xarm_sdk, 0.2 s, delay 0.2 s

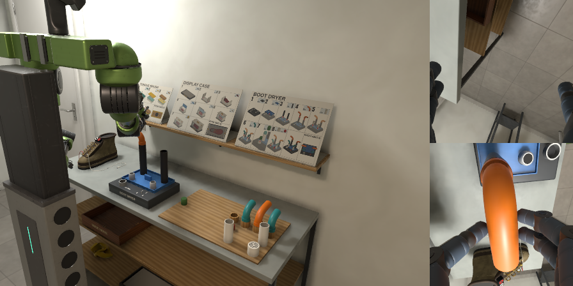R 604 271 1119, -7 14 -99, -100 2 7, 31, tips 0 -23 145, 12 25 147, -12 25 146. L 230 478 927, 21 38 -90, -94 -18 -29, 126, tips 0 75 145, 12 -74 147, -12 -74 147. Base. Camera -609 -1021 1700, 80 50 -35, 54 -84 4
right.set_servo_cartesian([604.4, 271.3, 1118.7, 175.9, 7.9, -91.8])
right.set_gripper_position(210)
right.move_thumb(0.0, -23.2, 144.7)
right.move_index(11.5, 24.8, 146.5)
right.move_middle(-11.5, 25.3, 146.5)
left.set_servo_cartesian([230.0, 478.1, 926.6, -161.9, 18.6, -73.0])
left.set_gripper_position(850)
left.move_thumb(0.0, 75.2, 145.4)
left.move_index(11.5, -74.1, 146.5)
left.move_middle(-11.5, -74.1, 146.5)
base.move(0.0, 0.0, 0.0)

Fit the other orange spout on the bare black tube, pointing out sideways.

right.set_servo_cartesian([603.8, 241.5, 1148.5, 177.8, 18.8, -99.0])
right.set_gripper_position(295)
right.move_thumb(0.0, -31.0, 144.7)
right.move_index(11.5, 29.8, 146.5)
right.move_middle(-11.5, 30.3, 146.5)
left.set_servo_cartesian([230.0, 478.1, 926.7, -161.9, 18.7, -73.0])
base.move(0.0, -0.2, 0.0)
